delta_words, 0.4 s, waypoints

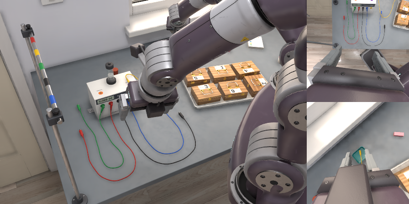R 119 695 1187, 10 72 69, 99 0 -15, 43. L -18 500 491, -18 90 40, 96 7 28, 94. Base. Camera 850, 0 69 72, 100 -1 0

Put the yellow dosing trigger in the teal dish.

R left 1 up 9 near 4 tipaway 0 open 3 L away 1 tipaway 0 B500500500
